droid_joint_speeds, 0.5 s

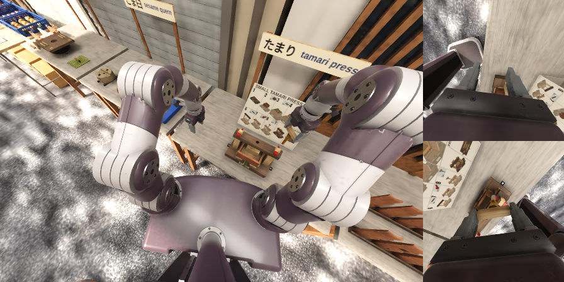R joints 19 7 21 105 -1 47 -129, 387 -306 340, 0 -1 -100, -93 -36 1, 69. L joints -8 7 44 90 0 39 -108, 420 140 259, 0 0 -100, 90 -43 0, 58. Torso joints 814. Base. Camera 7 8 872, 48 6 -88, 13 -99 0

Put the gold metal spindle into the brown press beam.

[-0.60, -0.02, 0.06, 0.07, 0.00, -0.11, -0.74, 0.37, 0.00, 0.00, 0.00, 0.00, 0.00, 0.00, 0.00, 0.39, 0.000, 0.000, 0.000, 0.000]
